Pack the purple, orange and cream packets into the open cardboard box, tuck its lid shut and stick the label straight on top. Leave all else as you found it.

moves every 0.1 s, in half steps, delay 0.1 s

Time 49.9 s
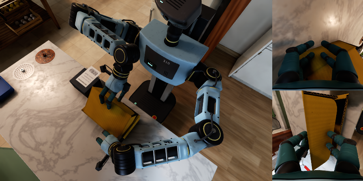C565 R477638303466584458553554566049t519467631i519532631m481532631r481467631e445599383 L470664266458584534435445553017t518516631i519484631m481483631r481516631e566629267

R505552507498500502500 Lm500501500
R502544504509500493500
R500536502518500486500
R500524500518500486500
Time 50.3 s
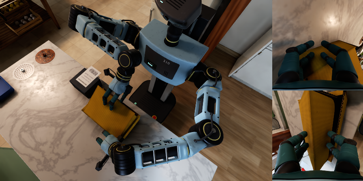C565 R478645304467585459553553566051t519467631i519533631m481534631r481467631e444601382 L470664266458584534435445553017t518516631i519484631m481483631r481516631e566629267

R502514502t500497500i500503500m500503500r500497500
R507504511t500497500i500503500m500503500r500497500
R514498520t500497500i500503500r500497500 Lr500501500
R521492528r500498500 Lm500502499
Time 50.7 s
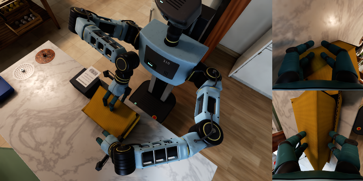C565 R479647305471589464556546569059t519463631i519537631m481538631r481463631e443602381 L470664266458584535435445553017t518516631i519484631m481484631r481516631e566629267

R527492533t500497500i500502500m500502500r500497500e505486511
R527504533496500504500m500501500 Lm500500499
R525522529491500507500t500499501i500502500m500502500r500499500 Lm500499500r500499500
R520542522489500511500
